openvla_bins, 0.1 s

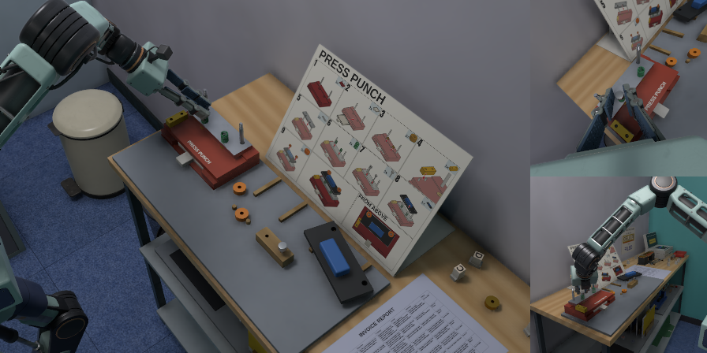R -149 -162 1452, 70 48 54, -3 77 -64, 23. Base. Camera 1117, 0 -64 -76

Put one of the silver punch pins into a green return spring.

128 128 128 128 128 128 59 128 128 128
